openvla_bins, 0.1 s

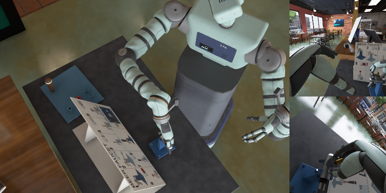R 90 176 1463, -3 46 89, 30 85 -43, 22, tips 13 23 104, 20 58 105, 5 57 105. L 374 115 1289, -78 18 60, 34 -68 65, 81, tips 13 10 103, 18 -89 104, 3 -89 105. Base. Camera 1522, 2 -46 -89

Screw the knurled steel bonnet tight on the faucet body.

128 128 128 127 148 165 21 128 128 128 128 128 128 128 128 128 128 128 128 128 128 128 255 128 128 128 128 128 128 128 128 128 128 128 128
